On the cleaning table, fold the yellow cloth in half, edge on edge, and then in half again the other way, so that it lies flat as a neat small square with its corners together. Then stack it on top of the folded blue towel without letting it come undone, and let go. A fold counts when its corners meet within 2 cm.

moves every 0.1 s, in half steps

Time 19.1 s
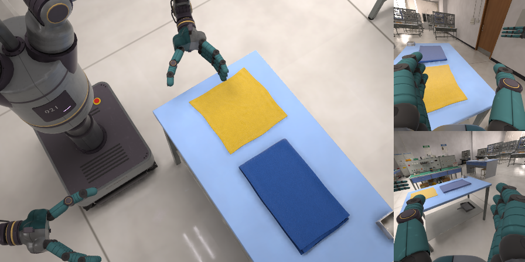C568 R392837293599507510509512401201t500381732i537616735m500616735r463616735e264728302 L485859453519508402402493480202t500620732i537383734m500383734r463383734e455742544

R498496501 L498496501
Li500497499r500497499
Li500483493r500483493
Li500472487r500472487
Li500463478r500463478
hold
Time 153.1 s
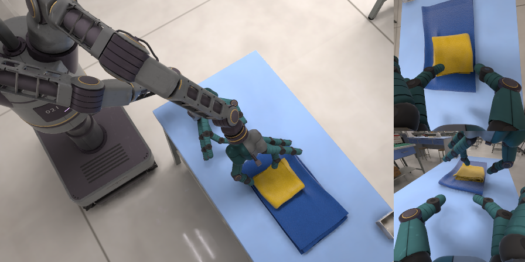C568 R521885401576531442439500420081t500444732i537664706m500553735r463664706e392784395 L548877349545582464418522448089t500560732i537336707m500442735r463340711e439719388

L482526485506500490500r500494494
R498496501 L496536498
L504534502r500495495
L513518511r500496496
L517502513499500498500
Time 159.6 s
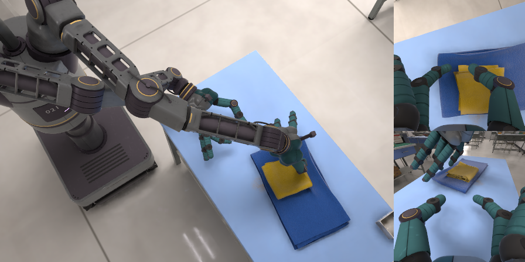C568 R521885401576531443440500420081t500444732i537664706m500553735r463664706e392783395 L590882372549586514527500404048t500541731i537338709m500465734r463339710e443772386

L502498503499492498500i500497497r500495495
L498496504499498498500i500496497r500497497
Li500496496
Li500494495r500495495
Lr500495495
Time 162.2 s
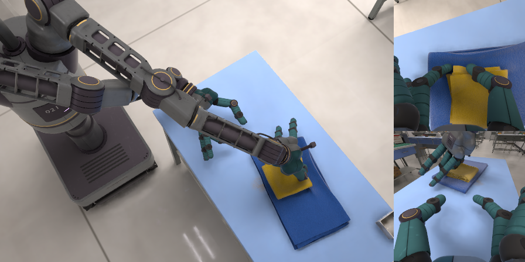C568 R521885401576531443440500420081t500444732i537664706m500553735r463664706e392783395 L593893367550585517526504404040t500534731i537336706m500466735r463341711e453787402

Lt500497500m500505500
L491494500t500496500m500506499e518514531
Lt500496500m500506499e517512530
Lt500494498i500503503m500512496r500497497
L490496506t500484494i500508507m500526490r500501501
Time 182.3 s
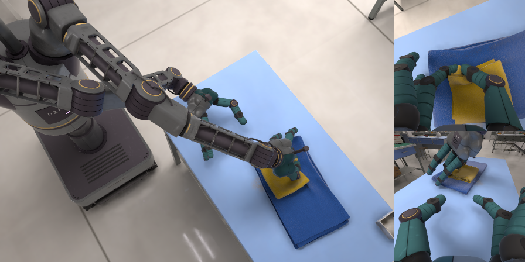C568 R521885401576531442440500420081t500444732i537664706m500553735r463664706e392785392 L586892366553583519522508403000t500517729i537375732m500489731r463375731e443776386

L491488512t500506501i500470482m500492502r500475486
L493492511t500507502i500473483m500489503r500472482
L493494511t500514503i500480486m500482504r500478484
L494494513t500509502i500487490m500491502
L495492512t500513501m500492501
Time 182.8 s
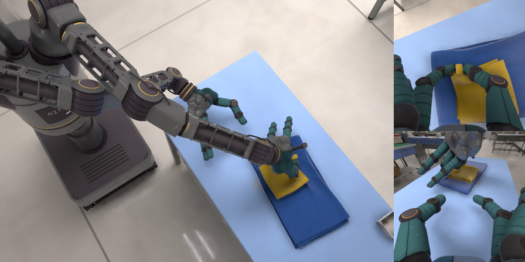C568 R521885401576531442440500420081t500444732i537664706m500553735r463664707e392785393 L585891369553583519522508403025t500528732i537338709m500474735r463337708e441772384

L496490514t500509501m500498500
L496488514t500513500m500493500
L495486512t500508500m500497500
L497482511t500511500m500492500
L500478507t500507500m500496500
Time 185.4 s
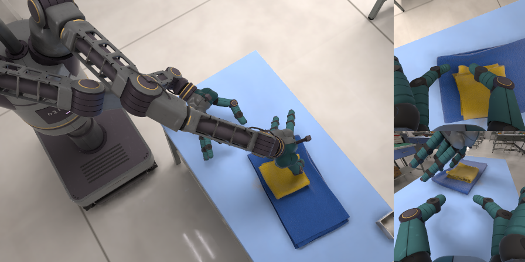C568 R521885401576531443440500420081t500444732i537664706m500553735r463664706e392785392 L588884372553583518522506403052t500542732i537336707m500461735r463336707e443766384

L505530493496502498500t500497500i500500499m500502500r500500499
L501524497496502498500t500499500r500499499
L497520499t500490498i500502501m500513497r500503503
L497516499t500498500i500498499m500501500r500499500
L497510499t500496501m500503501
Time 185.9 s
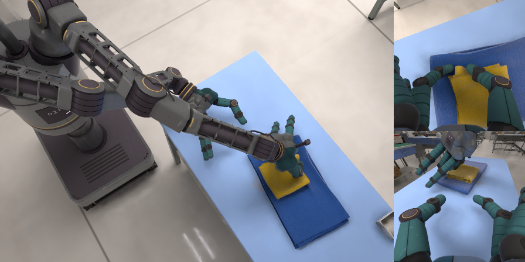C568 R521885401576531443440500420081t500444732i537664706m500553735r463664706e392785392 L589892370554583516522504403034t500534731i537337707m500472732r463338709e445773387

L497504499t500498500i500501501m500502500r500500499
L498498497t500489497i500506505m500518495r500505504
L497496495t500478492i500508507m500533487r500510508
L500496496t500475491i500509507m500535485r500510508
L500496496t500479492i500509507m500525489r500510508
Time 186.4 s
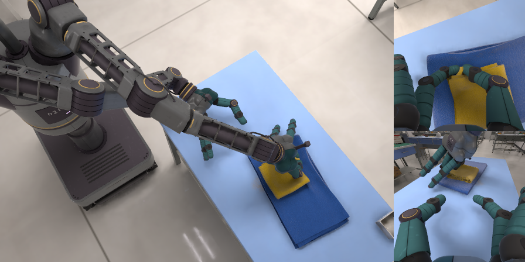C568 R521885401576531443440500420081t500444732i537664706m500553735r463664707e392785392 L589893369554583515522504402002t500521727i537347716m500491727r463345714e445775388

L498496497t500482494i500508506m500521491r500510507
L497494495i500505503m500522491r500511507
L497494495t500482493m500523490r500511507
L497494495t500481493i500502501m500524489r500511506
L498496497i500506503m500525488r500511506
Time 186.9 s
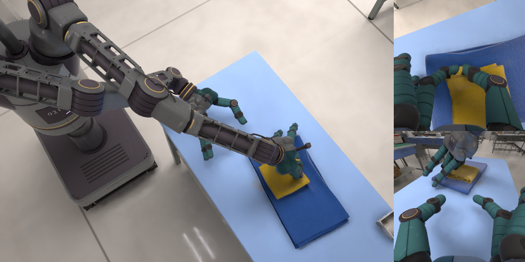C568 R521885401576531443440500420081t500444732i537664706m500553735r463664706e392785392 L590893367554583515522504402001t500520728i537357723m500490728r463360724e446776388

L500496496t500480492i500507504r500511506
L498496497i500508504m500526488r500511505
L496494498t500480491i500507504
Li500507503m500527487
Li500506503r500501501
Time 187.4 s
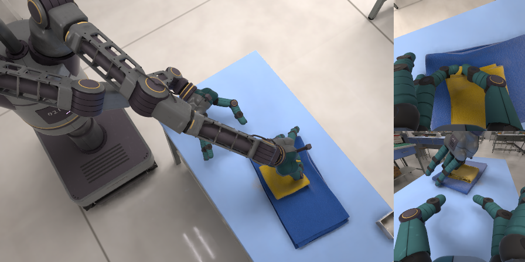C568 R521885401576531443440500420081t500444732i537664706m500553735r463664706e392785392 L590893366554583515522504402001t500519729i537368729m500490729r463376732e446777389

L497490502i500505502
L494482501i500505502
L490472499
L486464496i500503501
L484460496
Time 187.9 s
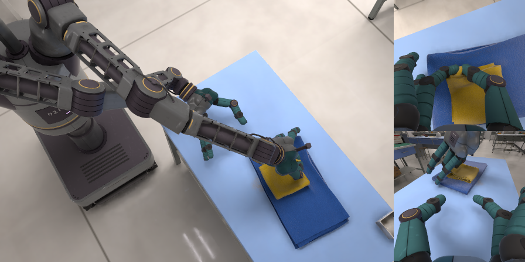C568 R521885401576531442439500420081t500444732i537664706m500553735r463664707e392785393 L589889365554583515521503402001t500519729i537375732m500490729r463376732e444772386

L481462499
L483466498
L485470497
L487482498
hold
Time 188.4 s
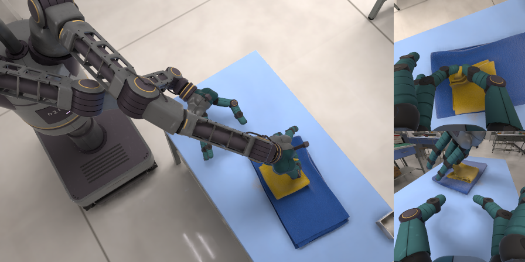C568 R521885401576531442439500420081t500444732i537664706m500553735r463664706e392785393 L585883364554583515521503402001t500519729i537376732m500490729r463376732e440764382

hold
hold
hold
hold
hold
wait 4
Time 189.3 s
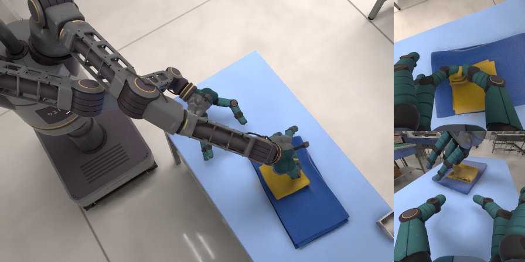C568 R521885401576531443440500420081t500444732i537664706m500553735r463664706e392785392 L585883364554583515522504402001t500519729i537376732m500490729r463376732e440765382

R487486498499494498500 L493480500499500498500
R476476498499488498500 L490466499500500496500
R461464492499482498500 L486448496500498496500
R452456493498476497500 L483440498501496495500e480484481
R443448489497470495500 L482426497500496493500e467474475
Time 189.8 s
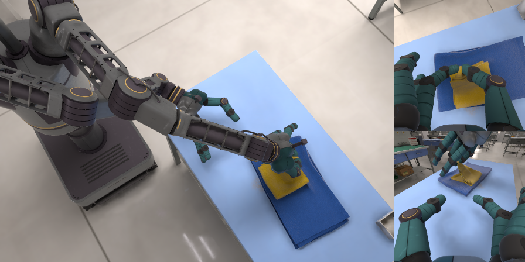C568 R513877401585529455453500412081t500444732i537664706m500553735r463664707e390775379 L583872364557581515523502403001t500519729i537376732m500490729r463376732e435757377

R436444488497466495500 L478418494502496492500
R435442487499464494500 L480406493502496492500
R437446487499462494500 L478408494502496492500
R444452486499464494500 L480404498504496491500
R448458486498464492500 L478408499504494491500
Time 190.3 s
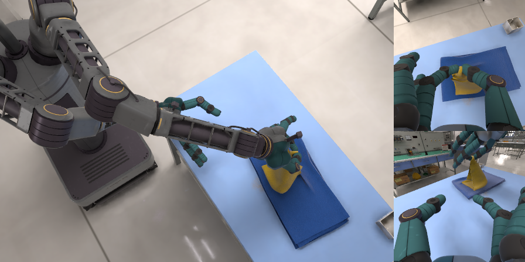C568 R497864398596524486485501401081t500444732i537664706m500553735r463664707e379754355 L578849362563576517525501403001t500519729i537376732m500490729r463376732e422742370

R452464484500462491500 L479406503504494491500
R455470482500462491500 L477408508504494491500
R461478481501462490500e444482435 L477406516504494491500
R467482482501462490500e448496442 L478408522504492491500
R467484482501462490500e451500447 L478412531504492491500
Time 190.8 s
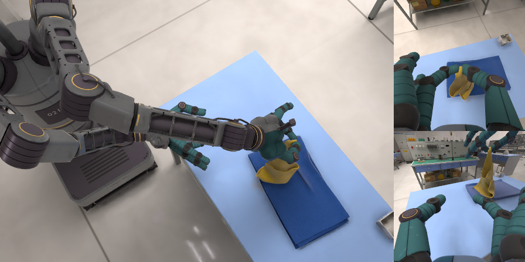C568 R489858395597517516516501401081t500444732i537664706m500553735r463664707e365747337 L573828365568571520529500404001t500519729i537376732m500490729r463376732e409730366

R470480480501462490500 L479410535504492491500
R471486482501466490500 L478416542505490493500
R474488483500470493500 L478418547505490493500
R480492489501476495500 L479422551505490493500
R486492492500484496500 L479424556505490493500
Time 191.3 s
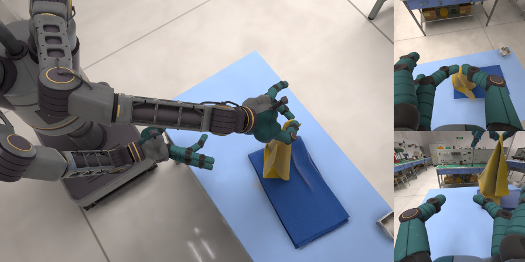C568 R482854392589509545545501411081t500444732i537664706m500553735r463664707e356747329 L567805378572564526535499406001t500519729i537376732m500490729r463376732e398720365

L476428560507490492500
R495494499499498498500 L476432562507490492500
L471440567505490493500
L471446574505490493500t500479491
R498496501 L468456578507490492500
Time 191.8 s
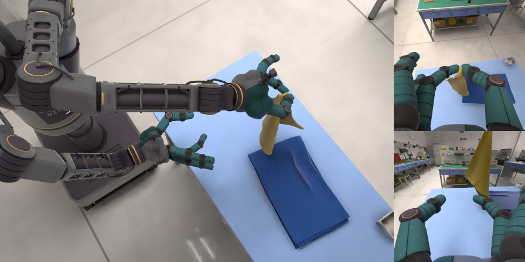C568 R481854392588509547547500412081t500444732i537664706m500553735r463664707e356747328 L561791394574559532540499409001t500519729i537376732m500489729r463376732e388712365

L465464580507488492500
L464474583505488493500m500528487
L464480583505490493500
L468482581506490494500
L467486572504492495500t500479490m500529486
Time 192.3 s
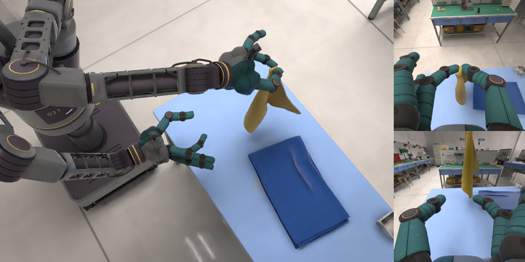C568 R481854392588509546547500412081t500444732i537664706m500553735r463664707e356748328 L552784417575553540547500412001t500519730i537376732m500490730r463376732e381709365

L472488560504492495500
L476490551
L483490535503494498500t500478490
L487492526
L493494511502496499500
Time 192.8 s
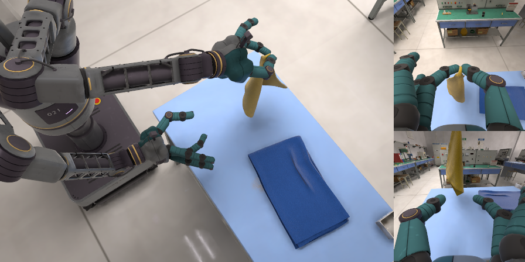C568 R481854392588509546547500412081t500444732i537664706m500553735r463664707e356748328 L548783428575550543550500413001t500519730i537376732m500490730r463376732e378708365

hold
hold
hold
hold
L497496502
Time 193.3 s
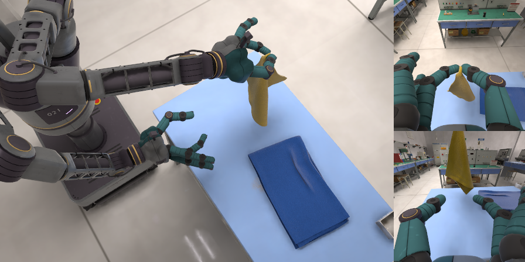C568 R481854392588509546547500411081t500444732i537664706m500553735r463664707e356747328 L548783428574550544551500414001t500519730i537376732m500490730r463376732e378709364

hold
hold
hold
hold
hold
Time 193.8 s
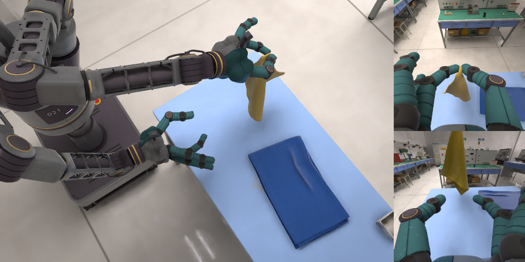C568 R481854392588509546547500411081t500444732i537664706m500553735r463664707e356747328 L548783428574550544551500414001t500519730i537376732m500490730r463376732e378709364

hold
hold
hold
hold
hold
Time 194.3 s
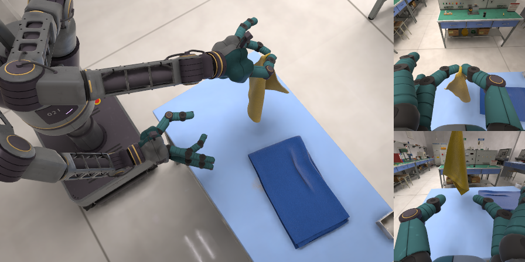C568 R481854392588509546547500411081t500444732i537664706m500553735r463664707e356747328 L548783428574550544551500414001t500519730i537376732m500490730r463376732e378709364

hold
hold
hold
hold
hold
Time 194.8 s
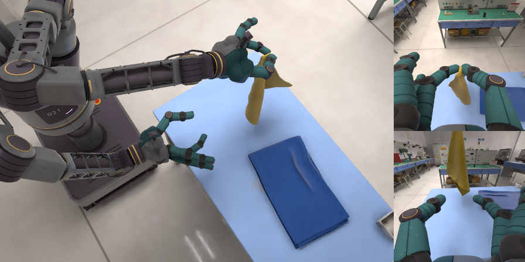C568 R481854392588509546547500411081t500444732i537664706m500553735r463664707e356747328 L548783428574550544551500414001t500519730i537376732m500490730r463376732e378709364

hold
hold
hold
hold
hold
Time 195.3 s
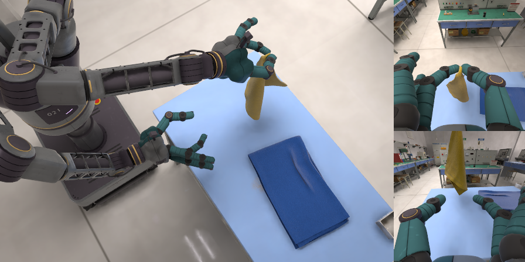C568 R481854392588509546547500411081t500444732i537664706m500553735r463664707e356747328 L548783428574550544551500414001t500519730i537376732m500490730r463376732e378709364

hold
hold
hold
hold
hold
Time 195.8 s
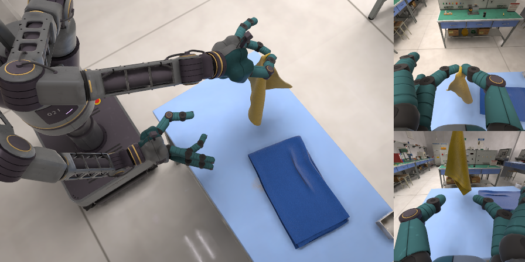C568 R481854392588509546547500411081t500444732i537664706m500553735r463664707e356747328 L548783428574550544551500414001t500519730i537376732m500490730r463376732e378709364

hold
hold
hold
hold
hold
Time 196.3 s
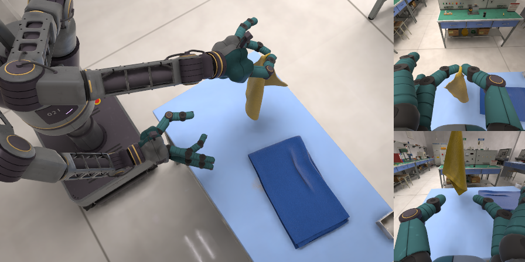C568 R481854392588509546547500411081t500444732i537664706m500553735r463664707e356747328 L548783428574550544551500414001t500519730i537376732m500490730r463376732e378709364

hold
hold
hold
hold
hold
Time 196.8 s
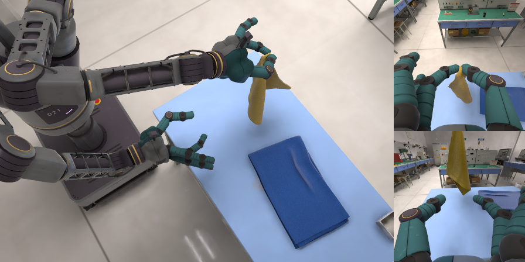C568 R481854392588509546547500411081t500444732i537664706m500553735r463664707e356747328 L548783428574550544551500414001t500519730i537376732m500490730r463376732e378709364

hold
hold
hold
hold
hold
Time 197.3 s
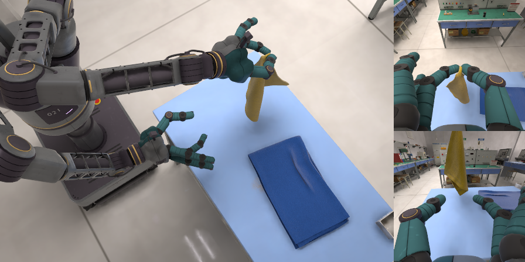C568 R481854392588509546547500411081t500444732i537664706m500553735r463664707e356747328 L548783428574550544551500414001t500519730i537376732m500490730r463376732e378709364

hold
hold
hold
hold
hold
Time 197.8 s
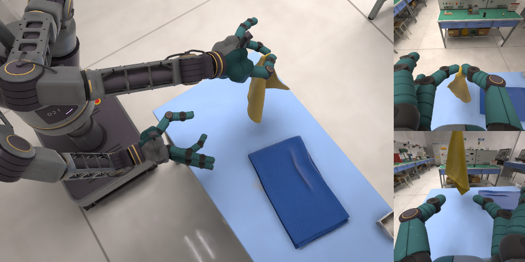C568 R481854392588509546547500411081t500444732i537664706m500553735r463664707e356747328 L548783428574550544551500414001t500519730i537376732m500490730r463376732e378709364

hold
hold
hold
hold
hold
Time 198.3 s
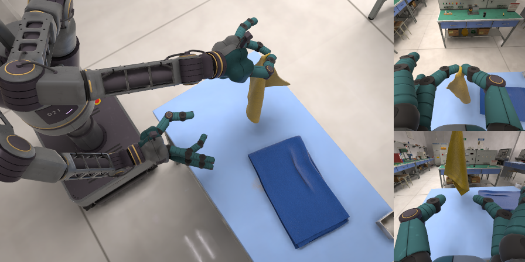C568 R481854392588509546547500411081t500444732i537664706m500553735r463664707e356747328 L548783428574550544551500414001t500519730i537376732m500490730r463376732e378709364

hold
hold
hold
hold
hold
